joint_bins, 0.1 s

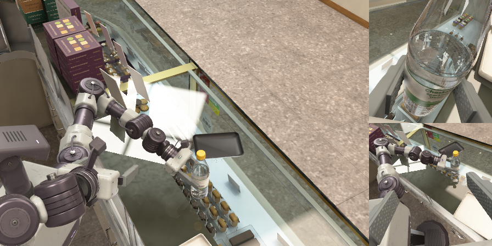R joints 136 31 -56 94 -65 52 -66, 309 29 542, -5 83 -56, 100 8 2, 104. L joints 86 114 -106 133 -6 -6 -100, 434 415 88, 89 -26 -38, -28 -96 1, 60. Torso joints 918. Camera 638 -494 1224, -21 70 -68, 96 29 0

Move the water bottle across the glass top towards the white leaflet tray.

128 128 128 128 128 128 128 255 128 128 126 128 130 128 127 139 128
